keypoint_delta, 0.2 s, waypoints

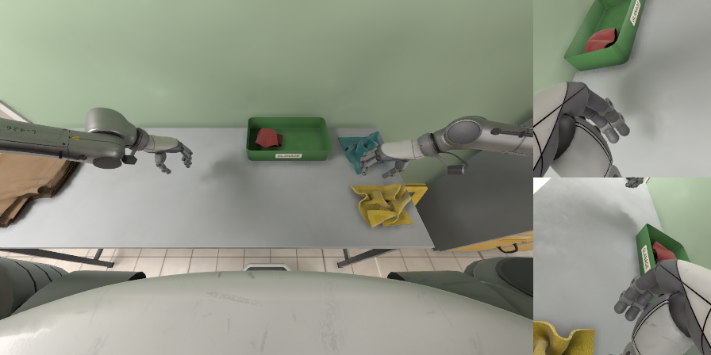R 374 506 342, 0 100 0, -94 0 34, 49, tips 13 18 134, 25 84 136, 6 84 135, -11 84 131. L -322 521 378, -10 99 -9, -76 -14 -63, 50, tips 13 -18 134, 25 -84 135, 7 -84 135, -12 -84 132. Base. Head 0 57. Camera 1425, 0 84 54, 100 0 0

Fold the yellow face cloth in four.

R499500500t500500500i500500500m500499500r500500500 L500500500503501503496499497t500500500i500500500m500500501r500500500 B500500500 E500500
